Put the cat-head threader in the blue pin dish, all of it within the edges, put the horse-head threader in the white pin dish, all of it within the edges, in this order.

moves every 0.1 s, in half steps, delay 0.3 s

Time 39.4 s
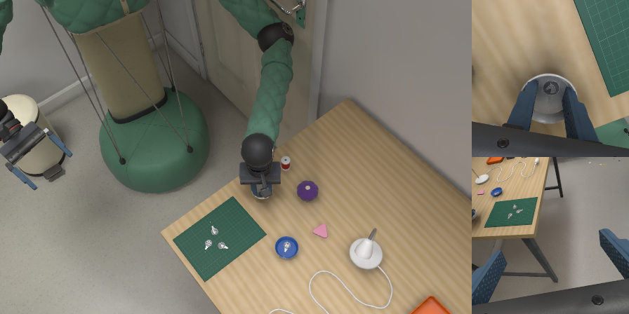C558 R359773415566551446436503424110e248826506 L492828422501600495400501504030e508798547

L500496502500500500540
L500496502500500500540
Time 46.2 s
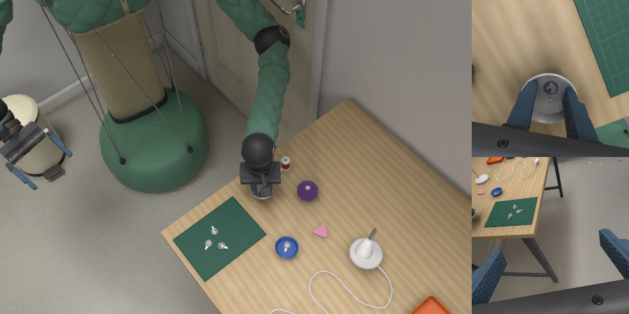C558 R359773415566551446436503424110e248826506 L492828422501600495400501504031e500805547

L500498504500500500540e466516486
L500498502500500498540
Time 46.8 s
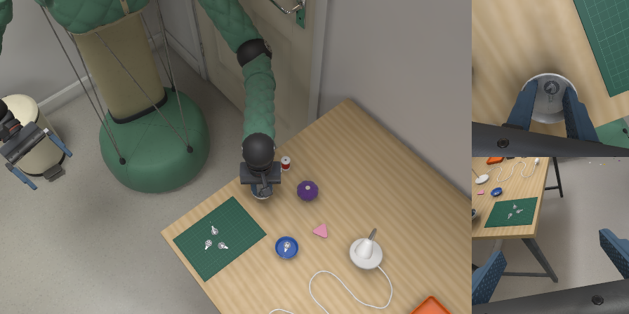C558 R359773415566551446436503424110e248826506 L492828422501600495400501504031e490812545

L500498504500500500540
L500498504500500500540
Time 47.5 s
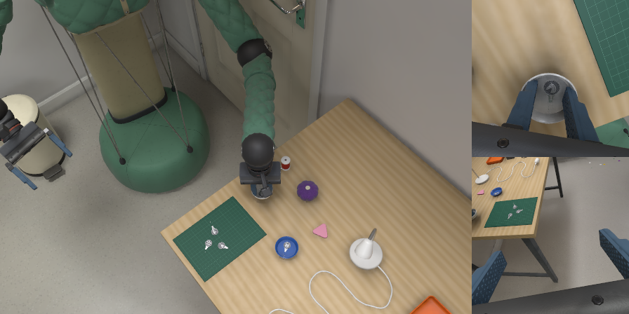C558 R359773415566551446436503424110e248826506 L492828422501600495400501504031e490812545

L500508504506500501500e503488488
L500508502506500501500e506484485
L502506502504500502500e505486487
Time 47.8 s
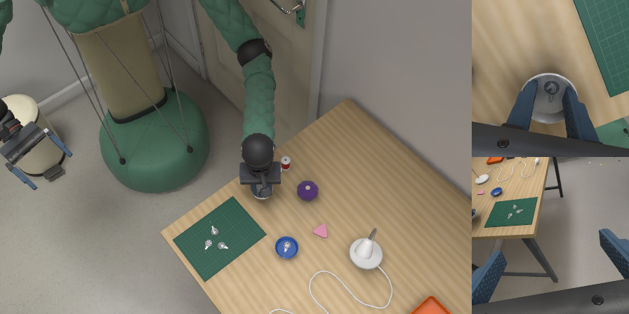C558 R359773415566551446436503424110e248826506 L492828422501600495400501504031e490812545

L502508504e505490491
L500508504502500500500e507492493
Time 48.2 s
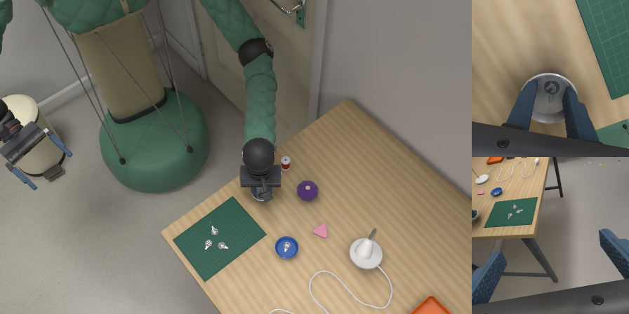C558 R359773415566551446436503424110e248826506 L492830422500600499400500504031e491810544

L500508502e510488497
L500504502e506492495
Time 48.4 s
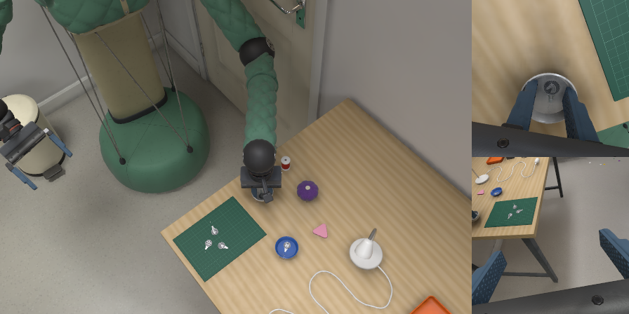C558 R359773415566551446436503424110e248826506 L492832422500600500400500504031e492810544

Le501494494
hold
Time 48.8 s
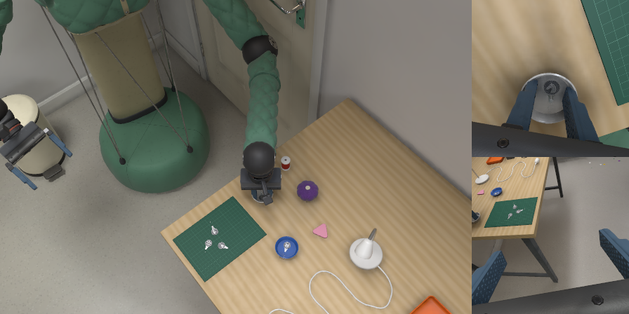C558 R359773415566551446436503424110e248826506 L492834422500600500400500504031e495808545

hold
hold
L500498502498500500497
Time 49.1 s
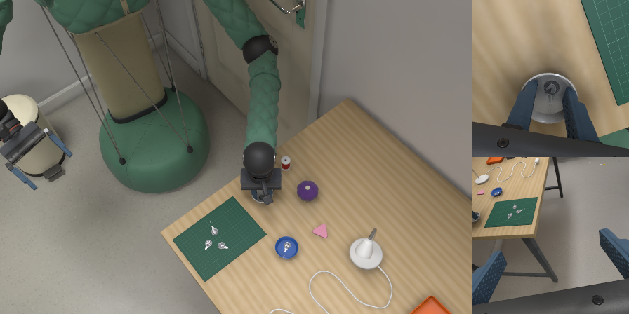C558 R359773415566551446436503424110e248826506 L492834422500600500400500504031e495808545

hold
L502498504500500500500
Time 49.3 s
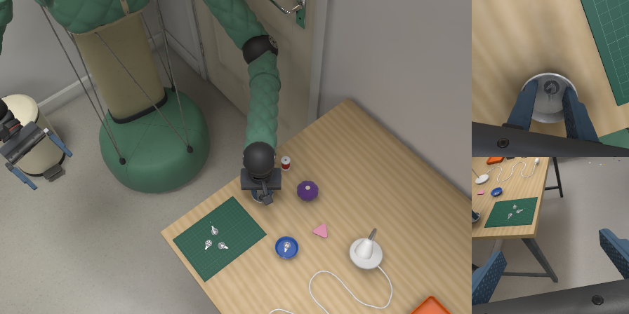C558 R359773415566551446436503424110e248826506 L492834422500600500400500504026e495808545

hold
L500498502
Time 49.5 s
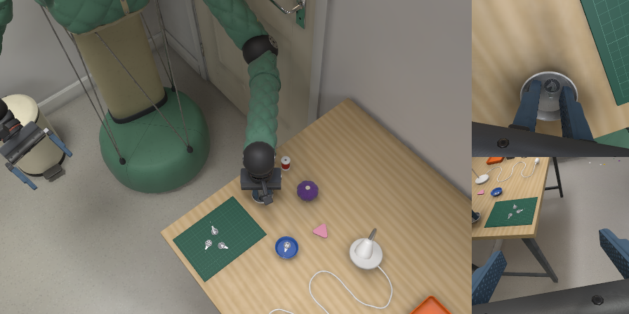C558 R359773415566551446436503424110e248826506 L492834422500600500400500504023e495808545

hold
hold
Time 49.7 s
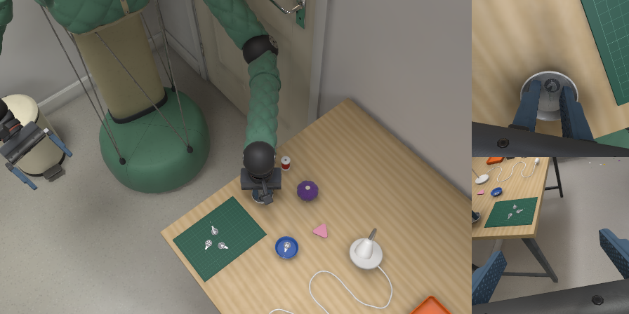C558 R359773415566551446436503424110e248826506 L492834422500600500400500504023e495808545

L500480502e513482491
L500458502498500500500e531466491
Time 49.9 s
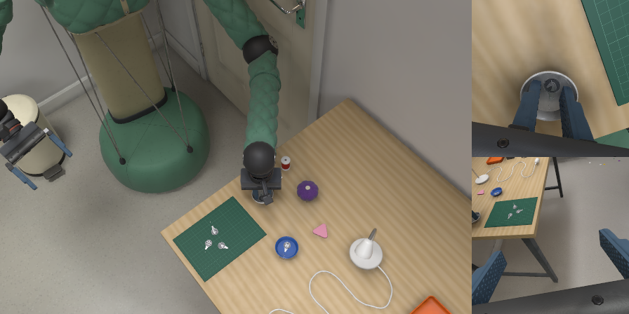C558 R359773415566551446435503424110e248826506 L492834422500600500400500504023e495808545

L496436498488500497500e548456501
L483426494477500494540e557452510
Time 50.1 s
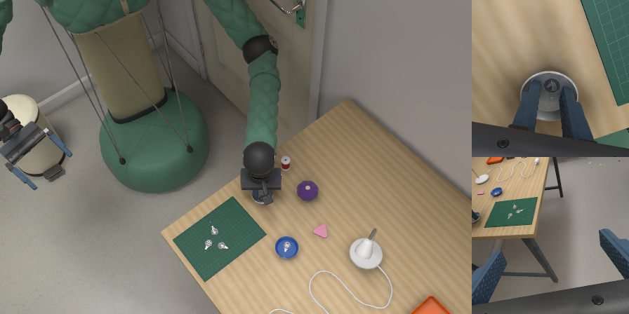C558 R359773415566551446436503424110e248826506 L492834422500600500400500504023e495808545

L466418486469500493540e557448506
L449424477467500494540e530466497
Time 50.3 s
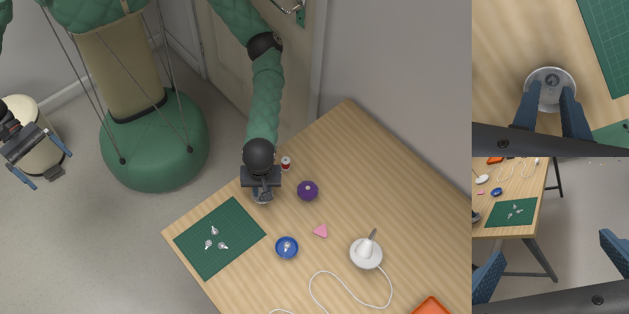C558 R359773415566551446436503424110e248826506 L492828422501600499400501504023e499805545

L441436472469500493540
L440450470471500493540
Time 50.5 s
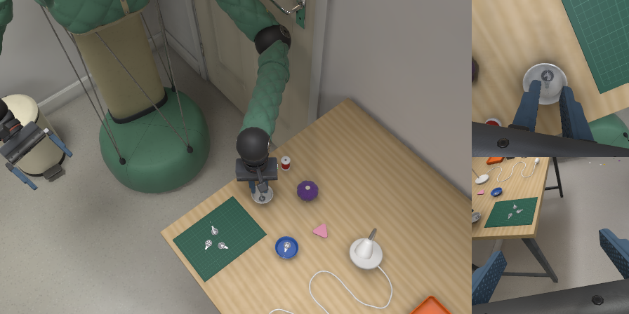C558 R359773415566551446436503424110e248826506 L490820420504599489400504503034e505800547

L453466477477500496540
L468480485486500498540
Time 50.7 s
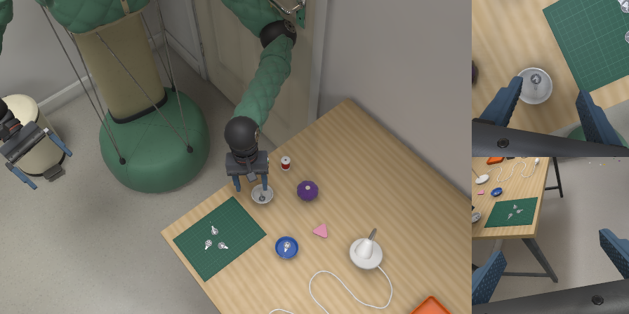C558 R359773415566551446435503424110e248826507 L482811416507596474400508503063e509796547

L485488496492500499526
hold
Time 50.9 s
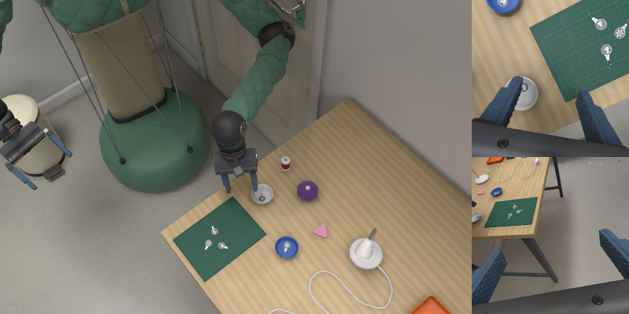C558 R359773415567551446436503424110e248826506 L478808414509594467401511502074e509796546

hold
hold
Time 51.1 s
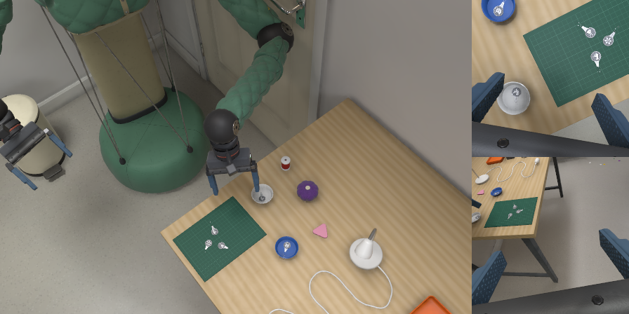C558 R359773415566551446436503424110e248826506 L475807412510593464401511501103e508797546

R500498502
hold
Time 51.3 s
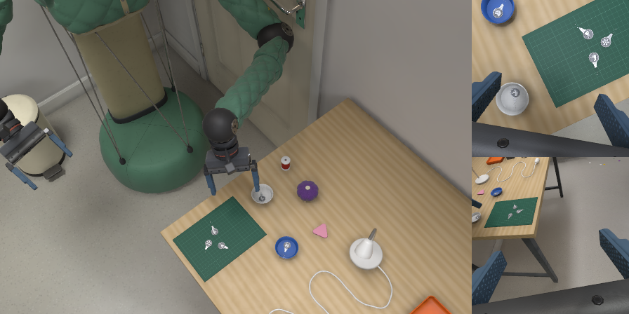C558 R359773415566551446436503424110e248826506 L475806412510592463401511501110e508797546

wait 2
L500496502e483512492
Le463532490
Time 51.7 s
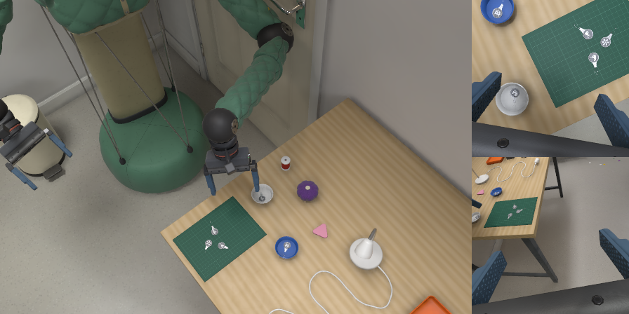C558 R359774415566551446435503424110e248826507 L475806412510592463401511501110e508797546

L500498502e447544490
Le443544490
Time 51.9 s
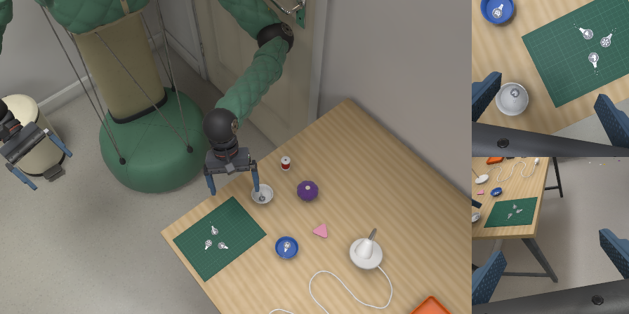C558 R359774415566551446435503424110e248826507 L475806412510592463401511501110e508797546

Le453534489
hold
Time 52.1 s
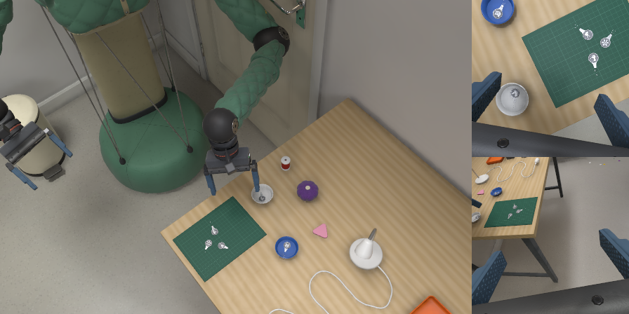C558 R359774415566551446436503424110e248826506 L475806412510592463401511501110e504800545

hold
hold
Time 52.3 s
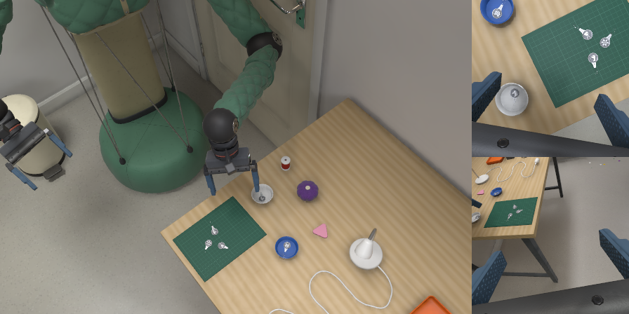C558 R359774415566551446436503424110e248826506 L475806412510592463401511501110e499805545

hold
hold
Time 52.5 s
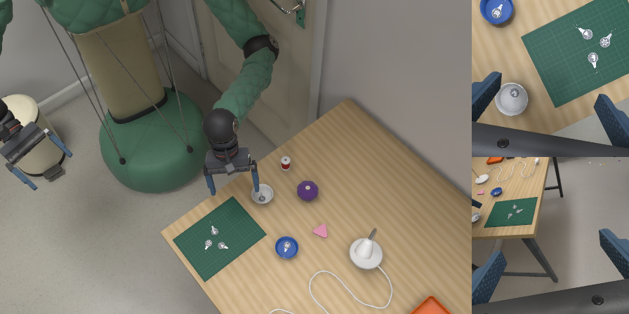C558 R359774415566551446436503424110e249826506 L475806412510592463401511501110e496807545

hold
hold
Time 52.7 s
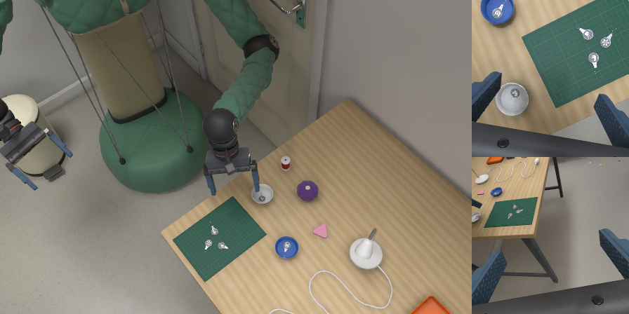C558 R360774415566551446436503424110e249826506 L475806412510592463401511501110e496807545

hold
hold
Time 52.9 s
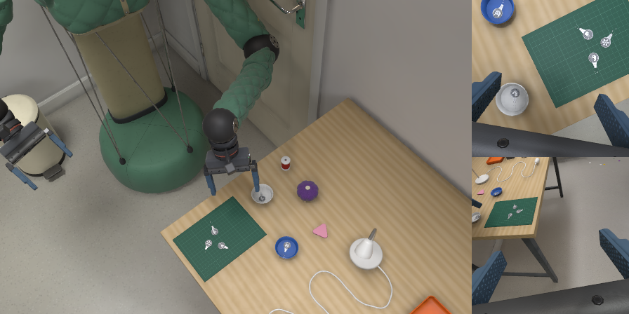C558 R359774415566551446436503424110e248826506 L475806412510592463401511501110e496807545

hold
hold
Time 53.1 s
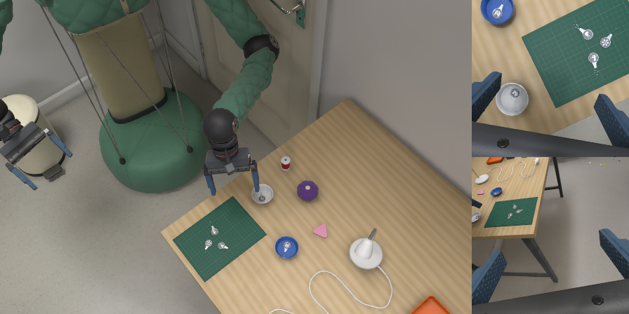C558 R359774415566551446436503424110e248826506 L475806412510592463401511501110e496807545

done
